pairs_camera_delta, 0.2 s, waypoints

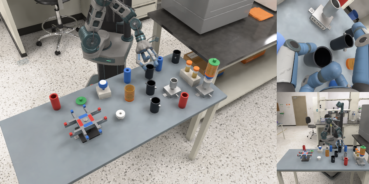R 70 -159 1476, 32 95 5, -88 32 -35, 47, tips 0 -33 158, 93 0 158, 0 33 157, 24 0 98. Base. Camera 1055, 4 -69 -73

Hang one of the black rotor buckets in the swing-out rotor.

position x=-3 y=-18 z=-24 rotation rx=-0.1 ry=+0.0 rz=+0.0 grip=-15 thumb thumb_x=+0 thumb_y=+5 thumb_z=-2 index index_x=+0 index_y=+0 index_z=+0 middle middle_x=+0 middle_y=-9 middle_z=-3 ring ring_x=+0 ring_y=+0 ring_z=+0
